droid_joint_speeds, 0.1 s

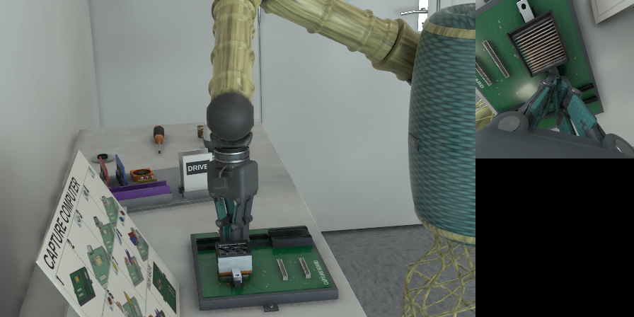R joints 119 -2 63 93 -59 -63 32, 633 260 57, 0 1 -100, 75 -66 0, 7. Torso joints 521. Camera 766 1522 626, -11 -94 -31, -99 12 -3

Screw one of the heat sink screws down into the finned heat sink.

[0.26, -0.19, -0.28, -0.01, 0.38, 0.30, 1.93, 1.00, 0.007]
